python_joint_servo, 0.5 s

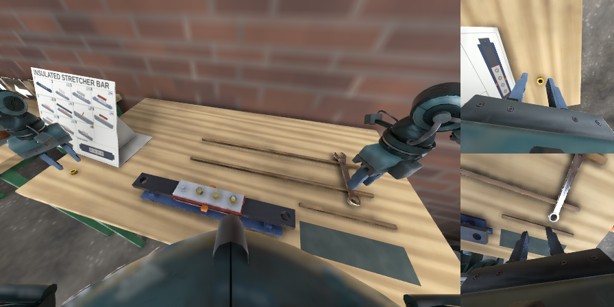R joints 81 82 -74 129 -86 96 -148, 330 -330 127, 0 0 -100, 26 -97 0, 34. L joints 88 75 -93 75 91 -86 -132, 446 544 70, 0 -1 -100, -75 66 0, 38. Torso joints 378. Base. Head 0 46. Camera 110 0 458, 70 0 -72, 0 -100 0
right.servo_j([1.414, 1.434, -1.285, 2.250, -1.507, 1.682, -2.585])
right.gripper.move(0.034)
left.servo_j([1.541, 1.315, -1.615, 1.308, 1.591, -1.503, -2.301])
left.gripper.move(0.038)
torso.move(0.378)
base.move(0.000, 0.000, 0.000)
head.move(0.002, 0.801)

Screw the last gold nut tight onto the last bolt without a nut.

right.servo_j([1.413, 1.434, -1.285, 2.250, -1.507, 1.682, -2.585])
left.servo_j([1.492, 1.271, -1.615, 1.149, 1.600, -1.454, -2.384])
